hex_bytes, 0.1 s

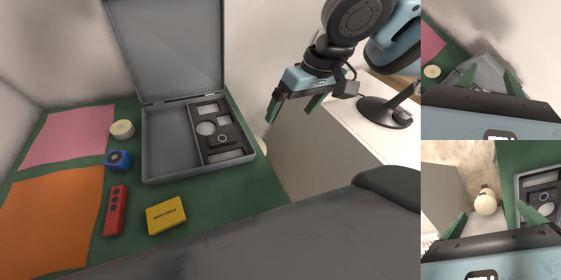R 211 275 282, 0 100 0, -96 0 -27, 110. L -245 22 466, -7 78 62, 67 -42 62, 59. Base. Camera 418, 0 82 58, 100 0 0

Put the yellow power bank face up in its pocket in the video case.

80080080080080080000080080080080080080076177B7E78A7
